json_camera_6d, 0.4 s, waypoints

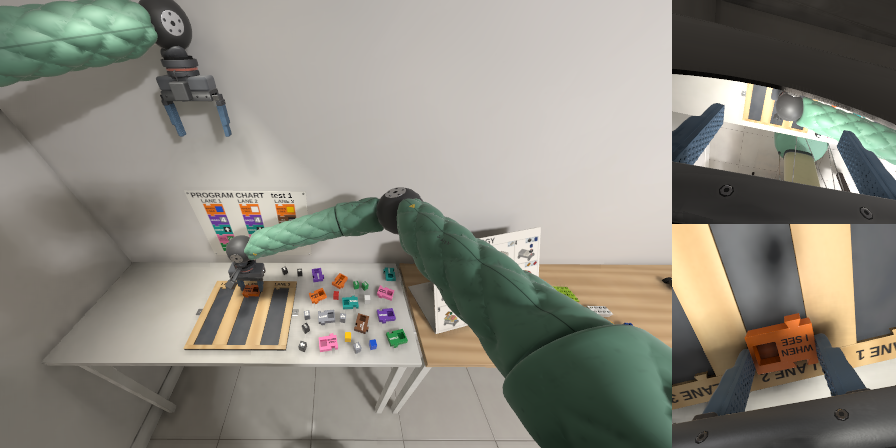R -317 240 846, -7 77 63, -100 -6 -5, 57. L -343 -243 584, 0 78 63, 100 0 0, 110. Camera 758, 0 -77 -63
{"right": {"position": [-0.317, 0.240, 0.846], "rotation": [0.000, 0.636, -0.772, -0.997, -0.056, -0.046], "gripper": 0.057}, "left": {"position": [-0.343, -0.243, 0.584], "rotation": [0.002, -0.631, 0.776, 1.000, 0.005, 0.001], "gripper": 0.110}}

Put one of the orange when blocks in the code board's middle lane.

{"right": {"position": [-0.315, 0.243, 0.852], "rotation": [-0.001, 0.633, -0.774, -0.999, -0.035, -0.027], "gripper": 0.047}, "left": {"position": [-0.344, -0.242, 0.584], "rotation": [0.002, -0.632, 0.775, 1.000, 0.005, 0.002], "gripper": 0.110}}
